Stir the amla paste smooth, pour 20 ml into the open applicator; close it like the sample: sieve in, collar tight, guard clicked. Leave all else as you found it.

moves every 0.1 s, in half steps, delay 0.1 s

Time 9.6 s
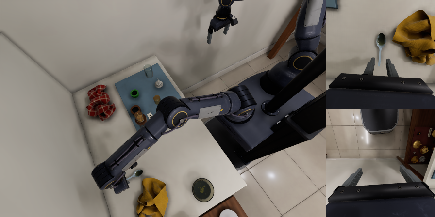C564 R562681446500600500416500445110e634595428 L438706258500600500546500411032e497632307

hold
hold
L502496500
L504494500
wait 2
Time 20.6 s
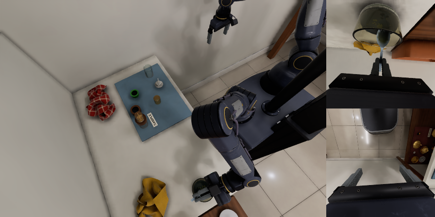C564 R562681445500600500416500445110e633595428 L517698239418545463541500409007e525612289

L529498538
L513498536
hold
L502500504
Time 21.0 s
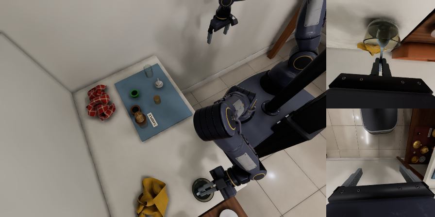C564 R562681446500600500416500445110e633595428 L521698245418545463541500409007e526611289

hold
hold
L482498512
L464498519
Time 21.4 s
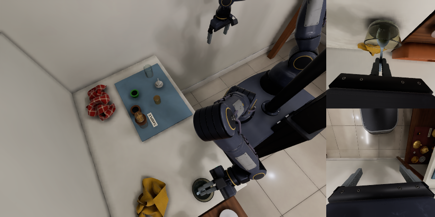C564 R562681445500600500416500445110e633595428 L519698246418545463541500409007e525610290

L456498503
L464498477
L487498458
L515500456
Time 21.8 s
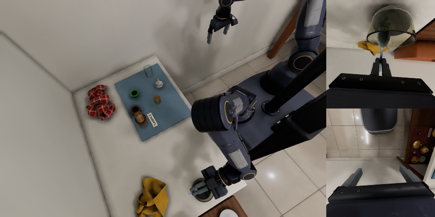C564 R562681446500600500416500445110e633595428 L512698244418544463541500409007e524609294

L538500473
L548498497
L540498523
L521498542
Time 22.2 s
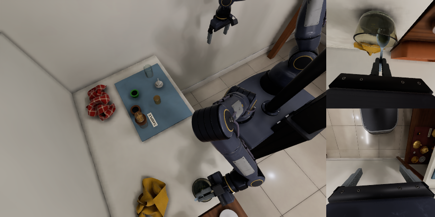C564 R562681445500600500416500445110e633595428 L520698241418545463541500409007e525612288

L489498542
L466498531
L458498503
L464498477
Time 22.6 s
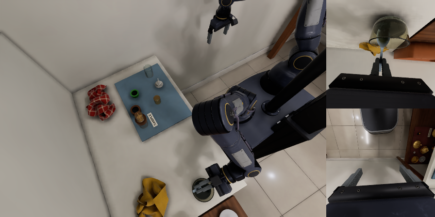C564 R562681446500600500416500445110e633595428 L516698247418544463541500409007e525609292

L485500458
L513500456
L538498471
L548496497
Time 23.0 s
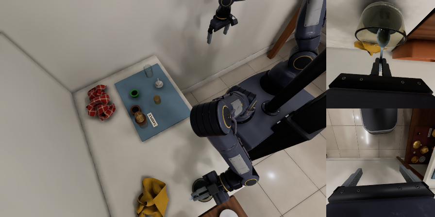C564 R562681445500600500416500445110e633595428 L514698239418545463541500409007e523611292

L540498523
L519498542
L489500544
L467498533
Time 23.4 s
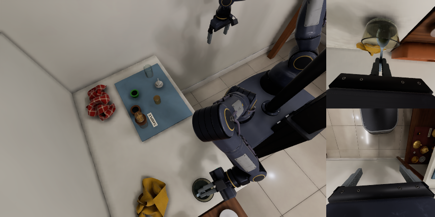C564 R562681445500600500416500445110e633595428 L520698245418545463541500409007e525612289

L458498503
L464498475e498492512
L487500458e500506492
L513498456
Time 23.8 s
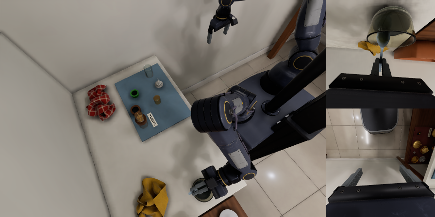C564 R562681446500600500416500445110e633595428 L512698243418544463541500409007e524609294

L538498473
L548498495
L540500523
L519498542
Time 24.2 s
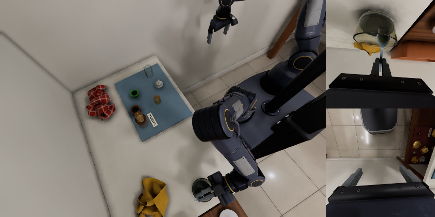C564 R562681445500600500416500445110e633595428 L519698240418545463541500409007e525612289

L491498544
L466498531
L456500503
L464498477
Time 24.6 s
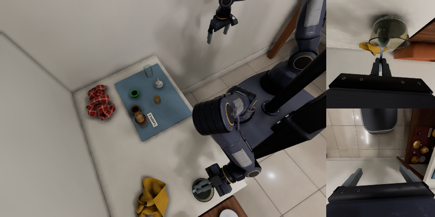C564 R562681446500600500416500445110e633595428 L514698246418545463541500409007e524609294

L487498458
L513498456
L538500471
L548498497
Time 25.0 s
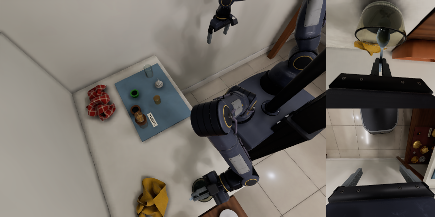C564 R562681445500600500416500445110e633595428 L514698239418545463541500409007e524611292

L540498525
L523496542
L508484530
L502468512
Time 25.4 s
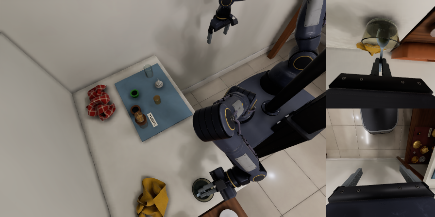C564 R562681446500600500416500445110e633595428 L521698244418545463541500409007e525612289

L504450502
L506440502
L510444504
L510460504
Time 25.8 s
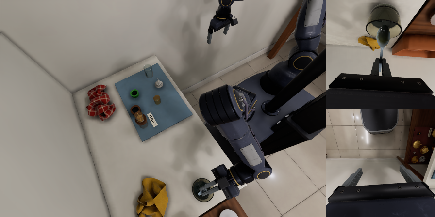C564 R562681446500600500416500445110e633595428 L521687245418544463541500409007e529603298

L508478502
hold
hold
hold
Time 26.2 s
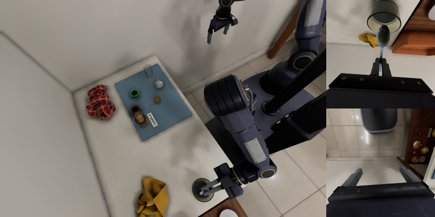C564 R562681446500600500416500445110e633595428 L522683245418545463541500409007e532599302

L488496500500500496500
L470496502504498492500
L444498507508498482500
L424504511512500474500
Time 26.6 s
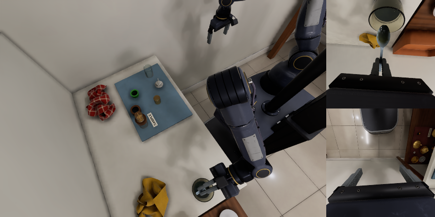C564 R562681445500600500416500445110e633595428 L516683246422551464542500409007e536594311

L402510514515498468500
L394518512517496464500
L398520510515496464500
L408518509513498468500
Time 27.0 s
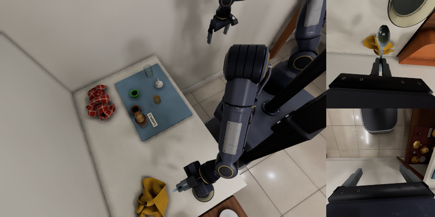C564 R562681446500600500416500445110e633595428 L496686249435570470542501409007e544589319

L410518509514498470500
L414520509514496472500
L412520511514496470500
L404522514515496468500
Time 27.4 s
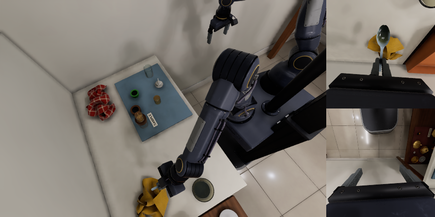C564 R562681446500600500416500445110e633595428 L476690251453585477544500410007e538591317

L396526512517496464500
L394536514517496464500
L394544514517496464500
L402556512518498470500
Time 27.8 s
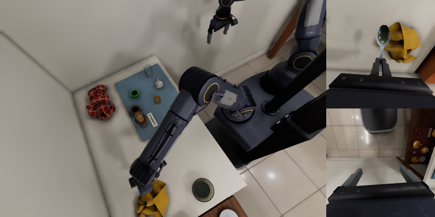C564 R562681446500600500416500445110e633595428 L451699254481598489546499411007e510610314

L416566509514498474500
L434572509512498480500
L450568509508500486500
L470556504506500492500
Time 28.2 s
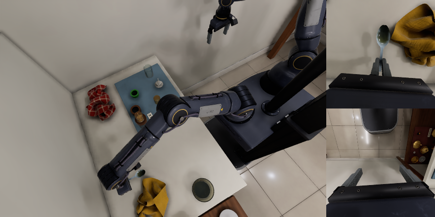C564 R562681446500600500416500445110e634595428 L436714256498600498547499412007e496636306

L486538502
L496520498502500500500
L498508500
hold
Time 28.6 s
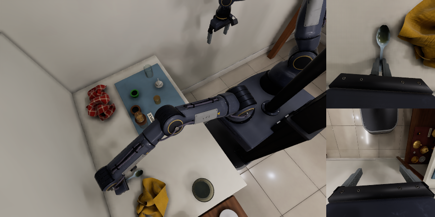C564 R562681446500600500416500445110e634595428 L434720256500600500547500412007e494642304

L502500500500500500521
hold
hold
hold
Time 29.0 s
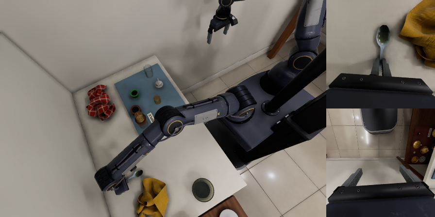C564 R562681446500600500416500445110e634595428 L434720256500600500547500412021e494643304

hold
hold
hold
hold
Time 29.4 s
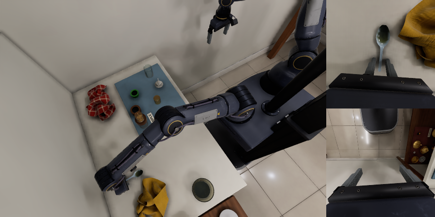C564 R562681446500600500416500445110e634595428 L434720256500600500547500412028e494643304

hold
hold
L504496500
hold
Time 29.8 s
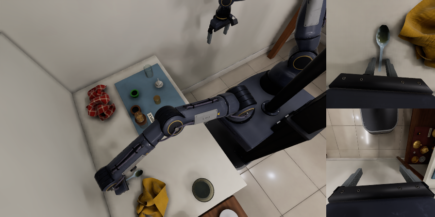C564 R562681446500600500416500445110e634595428 L434720256500600500547500412028e494643304

hold
hold
L504488500
L504474500
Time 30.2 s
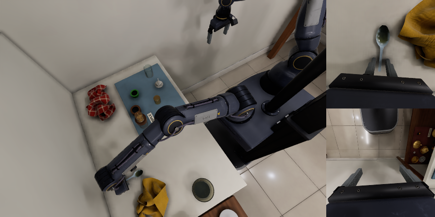C564 R562681446500600500416500445110e634595428 L434719256500600500547500412028e494643304

L510450500498496502500
L518432498496490504540
L534422497494480508540
L550428497492470512540
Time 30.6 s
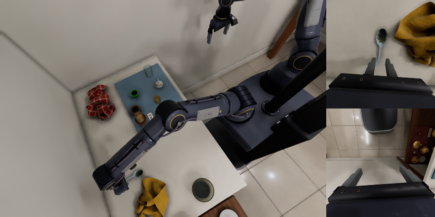C564 R562681446500600500416500445110e634595428 L436709256498600498551499414028e496636306

L566446495488460516540
L580466493484452518540
L592482493482446516540
L598490492480442516539e551432555
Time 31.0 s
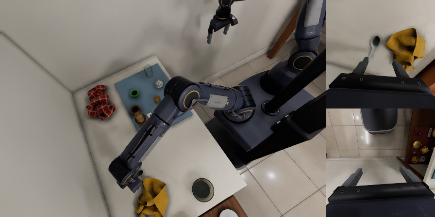C564 R562681446500600500416500445110e633595428 L453699255488598484578500438085e509611318

L600494492476442514500
L602494490474442510500
L602492490474442506500
L602492490474444504500
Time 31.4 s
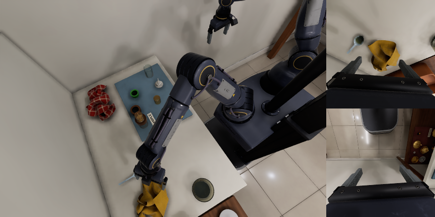C564 R562681446500600500416500445110e633595428 L471698253489593464596500471110e516602327

L604492492474442502500
L604492492474442500500
L606492492472440496500
L606492492472442492500
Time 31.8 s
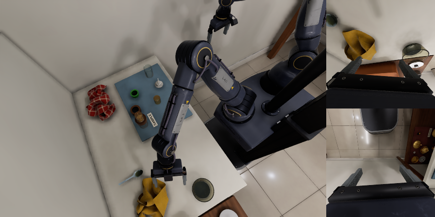C564 R562681446500600500416500445110e633595428 L493696252507584446599500513110e516602341

L608494494472442490500
L602496498476446490500
L590502499480454488500
L570508499486464490500
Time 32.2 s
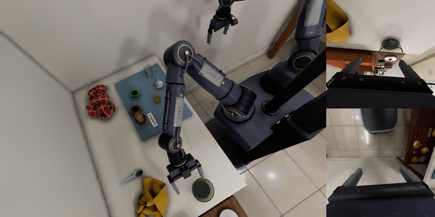C564 R562681446500600500416500445110e633595428 L514695251536572440586500551110e504617355

L542510499492478494500
L524508500496488496500
L510504500
hold
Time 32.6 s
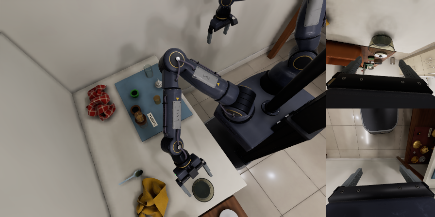C564 R562681446500600500416500445110e633595428 L522697251547566442577500563110e498626356

L502500500
hold
hold
hold
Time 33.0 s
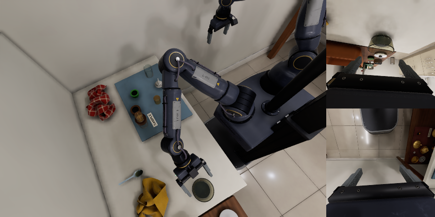C564 R562681446500600500416500445110e633595428 L522698251547566442578500563110e498627356

L506508494
L510520490
L516536482
L520548476502500502500
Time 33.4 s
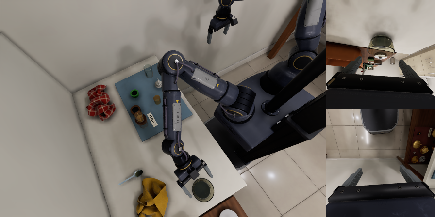C564 R562681446500600500416500445110e633595428 L523701250547566442578500563110e497628355

L522546476
L520538480
L514526486
L510514492
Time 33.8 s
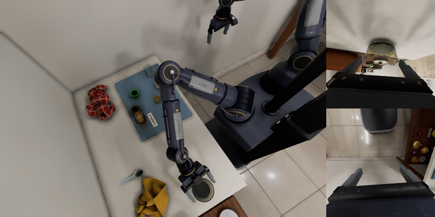C564 R562681446500600500416500445110e633595428 L527710245547567443577500563110e493632347

L506506496
hold
hold
L502498500500500500474
